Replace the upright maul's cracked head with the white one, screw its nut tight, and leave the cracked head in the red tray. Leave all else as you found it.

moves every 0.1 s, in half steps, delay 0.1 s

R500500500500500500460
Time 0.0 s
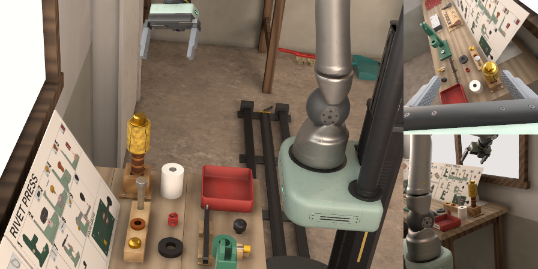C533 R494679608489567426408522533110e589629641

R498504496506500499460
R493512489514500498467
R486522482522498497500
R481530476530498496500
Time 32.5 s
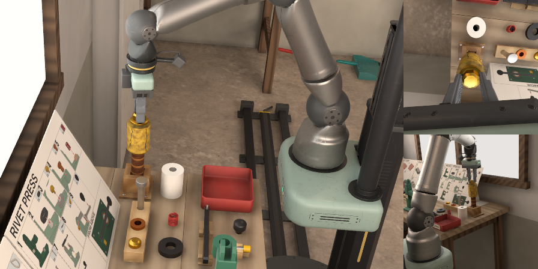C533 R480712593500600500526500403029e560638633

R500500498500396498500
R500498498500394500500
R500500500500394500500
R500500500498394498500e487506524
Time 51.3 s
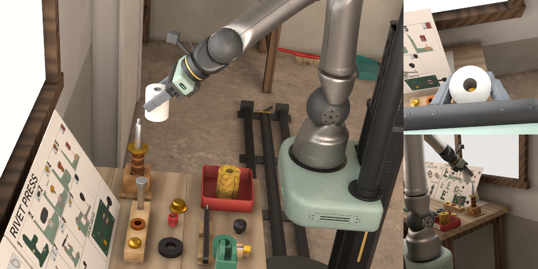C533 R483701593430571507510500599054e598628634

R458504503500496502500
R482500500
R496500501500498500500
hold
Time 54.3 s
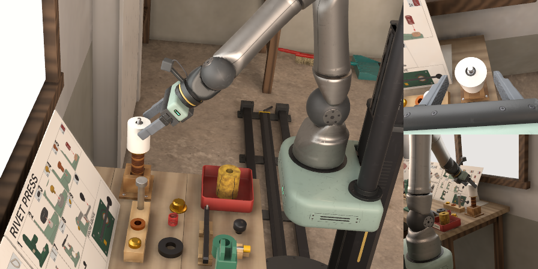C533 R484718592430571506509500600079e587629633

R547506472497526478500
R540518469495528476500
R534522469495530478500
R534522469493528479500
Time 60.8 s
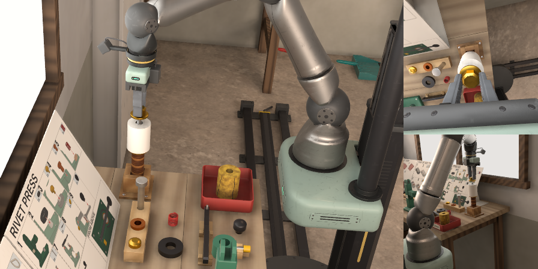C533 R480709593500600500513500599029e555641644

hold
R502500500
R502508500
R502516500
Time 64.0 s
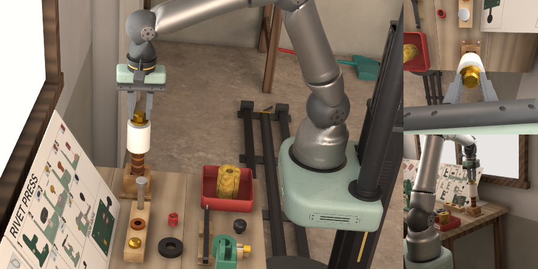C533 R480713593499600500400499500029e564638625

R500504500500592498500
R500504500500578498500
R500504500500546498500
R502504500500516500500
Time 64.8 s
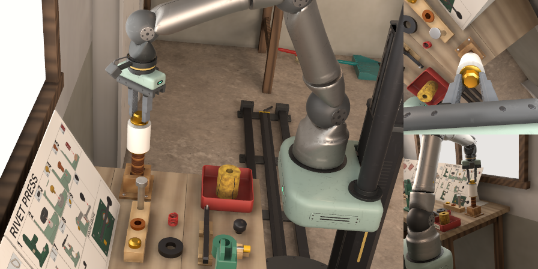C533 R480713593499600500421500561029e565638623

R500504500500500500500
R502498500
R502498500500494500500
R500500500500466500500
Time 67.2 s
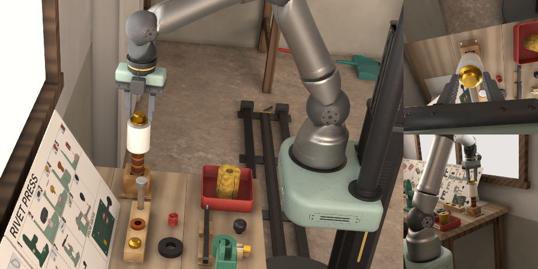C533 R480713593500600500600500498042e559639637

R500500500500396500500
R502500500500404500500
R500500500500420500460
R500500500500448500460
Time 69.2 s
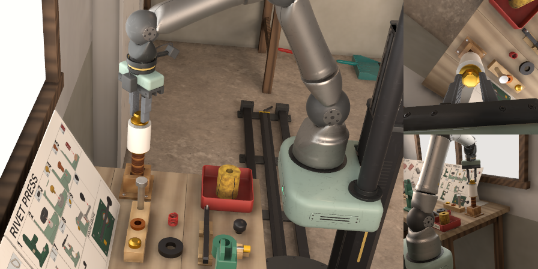C533 R480713593500600500561500421029e560638633

R502502500500606500500
R502502500500606500500
R500502500500606500500
R500502500500604498500
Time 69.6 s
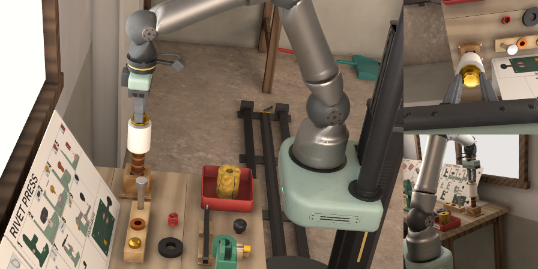C533 R481713593499600500485500401029e562638630

R500502500500604500500
R502502500500606500500
R502502500500606500500
R500502498500606498500
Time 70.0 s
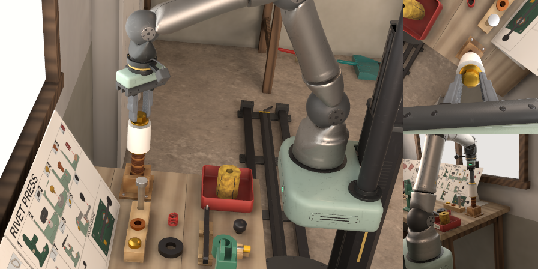C533 R481713593499600500419499442029e563638627

R500502498500606498500
R500502500500604498500
R502502500500604500500e501500494
R502502500500594500500
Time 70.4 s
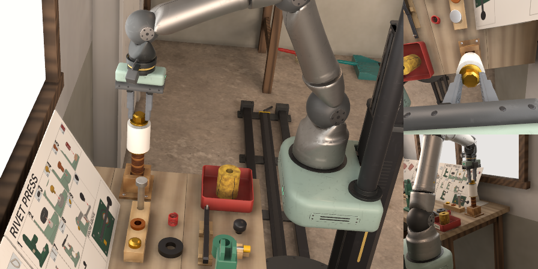C533 R480713593500600500402500518029e564638624

R502502500500578498500
R500502500500548498500
hold
hold
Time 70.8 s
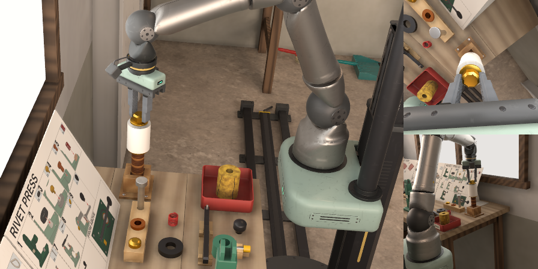C533 R480713593500600500421500561029e565638623

hold
R502502498500500500513
hold
hold
R500502500500498498500
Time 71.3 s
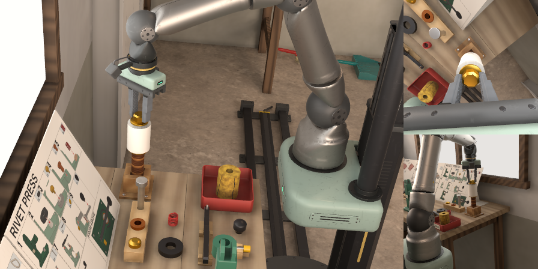C533 R481713593499600500421499562029e565638623

hold
hold
R500498500500482500500
R500498500500450500500
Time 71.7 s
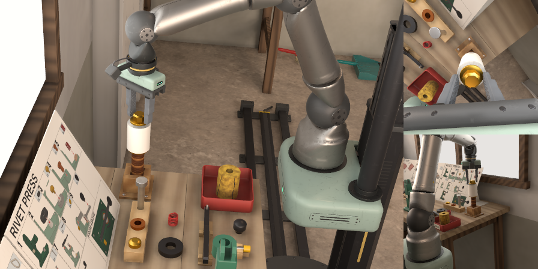C533 R481713593500600500421500561042e564638622

R500500500500420500500
R500500500500404500500
R500500500500396500500
R498500500500394500500
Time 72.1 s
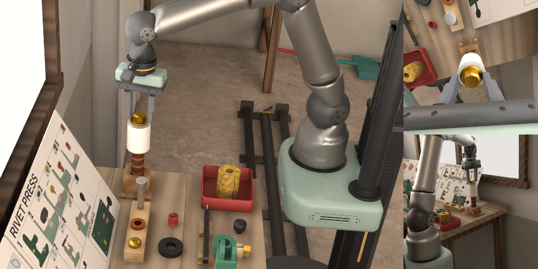C533 R481713593500600500401500512042e564638624

R498500500500394500500
R500500500500394500500
R502500500500394500500
R500500500500394500500
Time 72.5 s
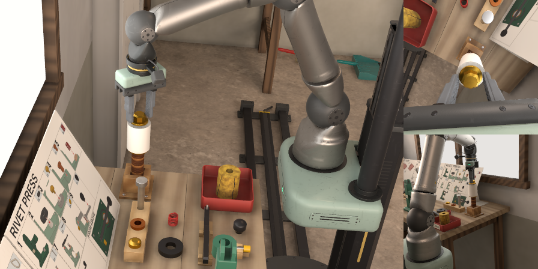C533 R480713593500600500423500436042e563638627

R500500500500394498500
R500500500500394498500
R500500500500394500500
R500500500500394500500
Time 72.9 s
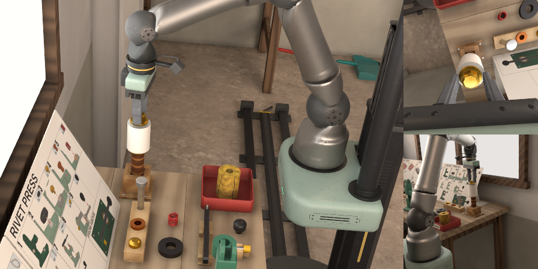C533 R481713593500600500493500400042e561638630

R500500500500394500500
R500500500500392500500
R500500500500392500500
R500500500500394500500
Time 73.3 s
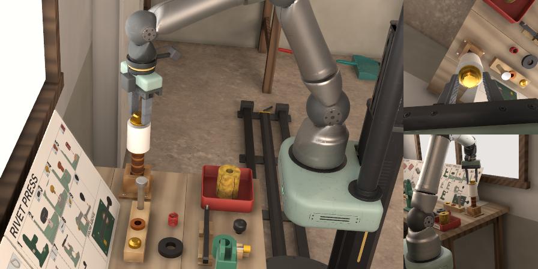C533 R481713593500600500568500426042e560638633

R500500500500394500500e489504522
R500500500500394500500
R498500502500394500500
R500500500500394500500
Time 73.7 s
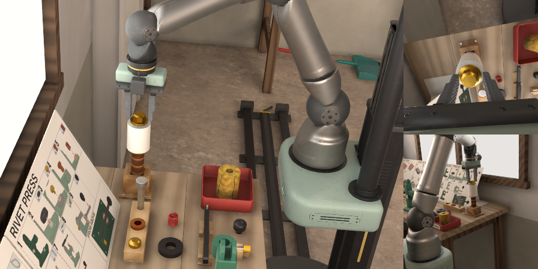C533 R481713593500600500600500498042e558639637

R500500500500400500500
R500500500500410500500
R500500500500434500460
R500500500500462500460
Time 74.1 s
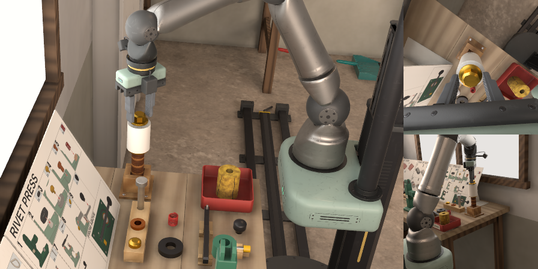C533 R481713593500600500574500567042e556640640

R500500500500484500470
R500500500500498500500
R500500500500508500500
R500500500500514500500
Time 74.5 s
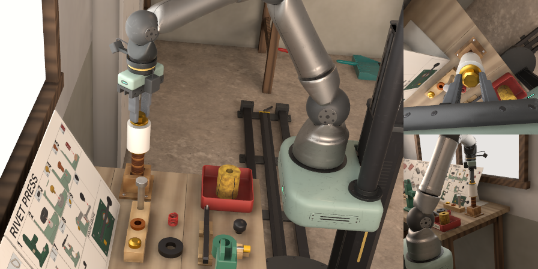C533 R480713593500600500561500579029e556640641

R500500500500532500500
R500502500500558500500
R502502500500580500500
R500502500500594500500
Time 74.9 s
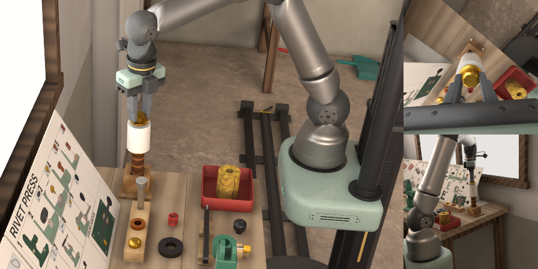C533 R480713593500600500580500561029e557640640

R500502500500602500500
R500502500500606500500
R500502500500606500500
R500502500500606500500
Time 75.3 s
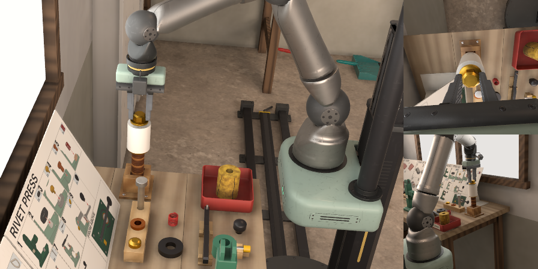C533 R480713593500600500599500489029e559639636

R500502500500606500500
R500502500500606500500
R500502500500606500500
R502502500500606500500
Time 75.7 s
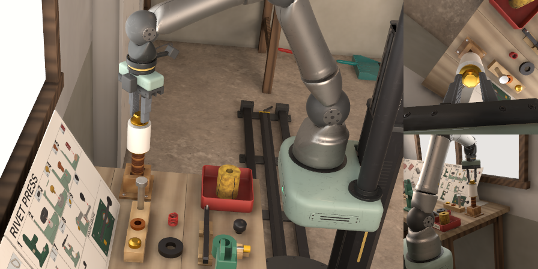C533 R480713593500600500569500428029e560638632

R502502500500604500500
R500502500500604500500
R500502500500606498500
R500502500500606498500
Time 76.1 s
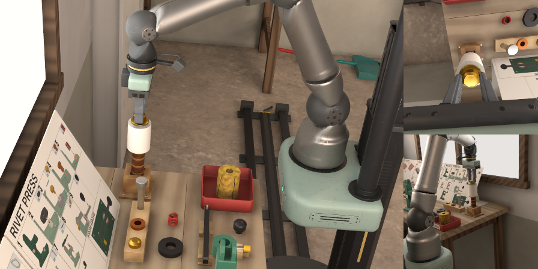C533 R480713593500600500486500401029e562638629

R502502498500606500500
R502502498500606500500
R502502498500606500500
R500502500500604500500
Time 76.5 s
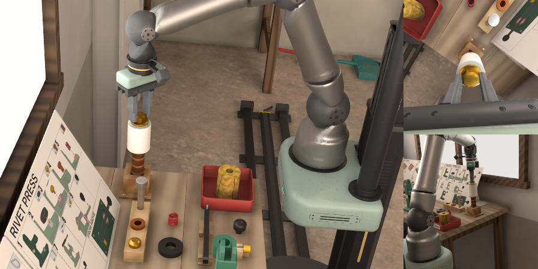C533 R481713593500600500419500442029e563638626

R500502500500604500500
R500502500500606498500
R500502500500600498500
R502502498500588500500e501500496
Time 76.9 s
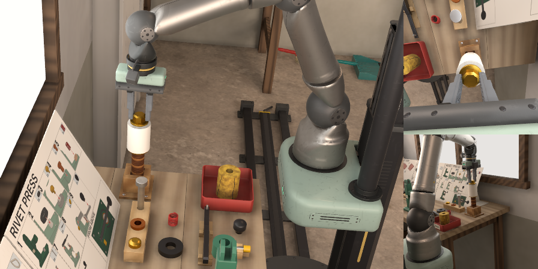C533 R480713593500600500402500518029e564638623

R502502500500564500500
R500502500500530500500
hold
hold
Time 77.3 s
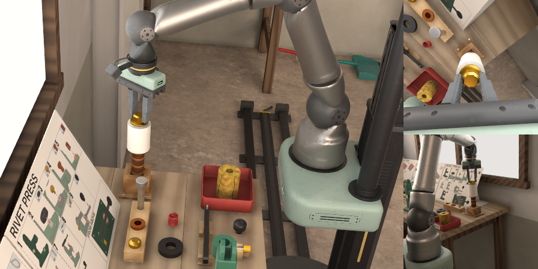C533 R481713593500600500421500561029e565637623

hold
R500502500500500498513
hold
hold
hold
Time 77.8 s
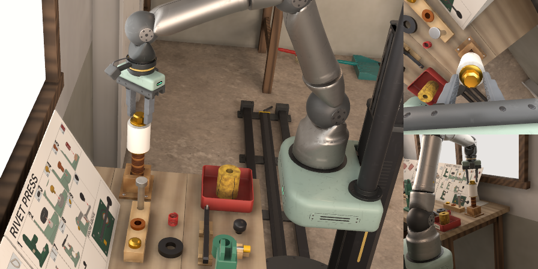C533 R480713593500600500421500561042e564638622

R500498500500480502500
R500498500500450502500
R500500500500422500500
R500502500500404500500
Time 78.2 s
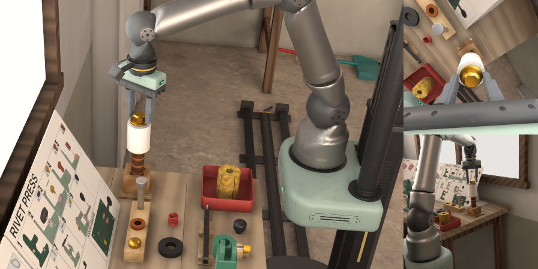C533 R481713593500600500411500546042e564637623

R500500500500396500500
R500498500500394500500
R498500500500394500500
R500500500500396500500
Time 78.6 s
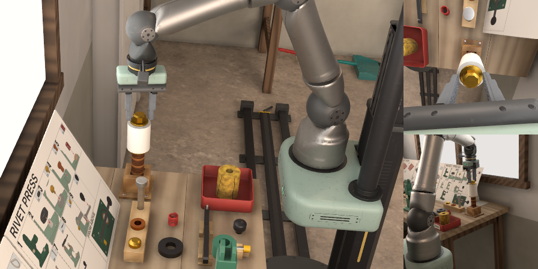C533 R481713593500600500404500472042e563638626

R500500500500394500500
R500500500500394500500
R500500500500394500500
R500500500500394500500
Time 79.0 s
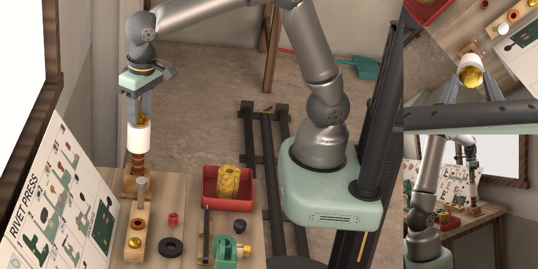C533 R480713593500600500454500411042e562638628

R500500500502394500500
R500500500502394500500
R500500500500396500500
R500500500500396498500
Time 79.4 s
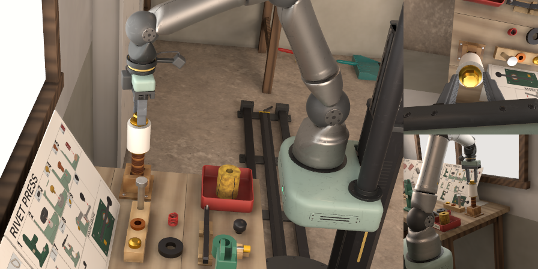C533 R481713593500600500532501405042e561638631

R500500500500394500500
R500502500500394500500
R500502500500394500500
R500500500500394500500e489506524
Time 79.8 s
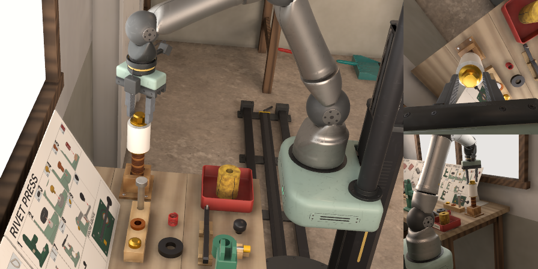C533 R480713593500600500586500449042e560639634

R500498500500394500500
R500500500500394500500
R500502498500394500500
R500500502500394500500
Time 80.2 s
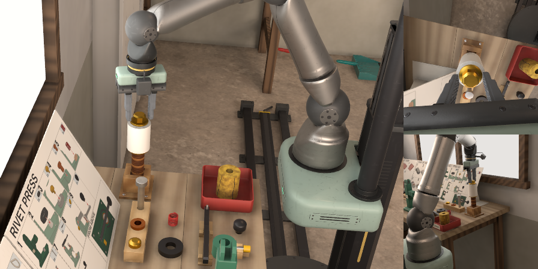C533 R480713593500600500596500527042e557640639

R500500502500394500500
R500500500500394500500
R500500500500400500500
R500500500500412500500
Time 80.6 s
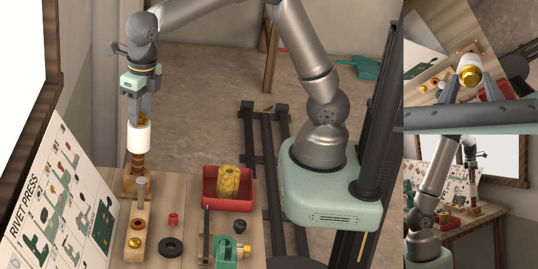C533 R481713593500600500538500592042e555641643

R500500500500434500460
R500500500500462500460
R500500500500486500460
hold
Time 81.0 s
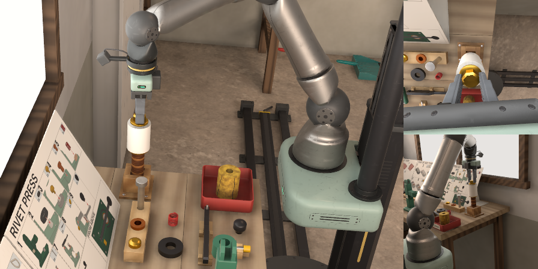C533 R480713593500600500489500599029e553643646

R500500500500506500500
R500500500500514500500
R500500500500532500500
R500500500500558500500
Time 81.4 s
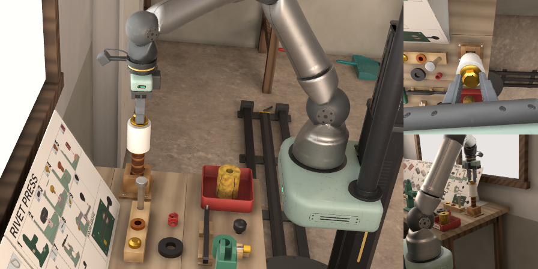C533 R480713593500600500492500600029e553642646

R502500500500580500500
R500500500500594500500
R500500500500602500500
R500500500500606500500
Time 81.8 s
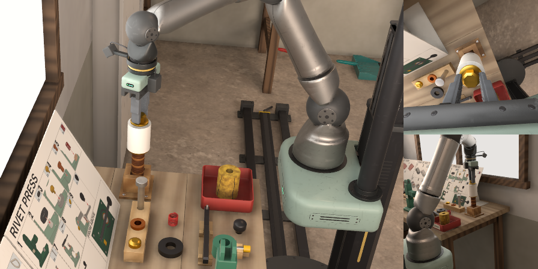C533 R481713593500600500538500593029e555641642

R500500500500606500500
R500500500500604500500
R500500500500604500500
R500500500500606500500
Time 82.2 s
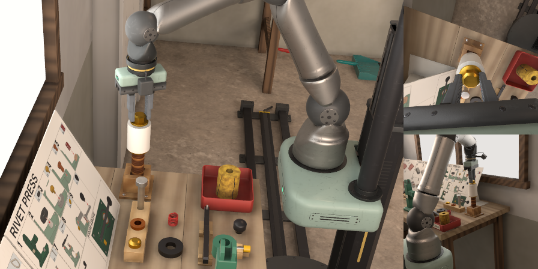C533 R480713593500600500596500528029e558640638

R500500500500606500500
R500500500500606500500
R502500500500604500500
R502500500500604500500
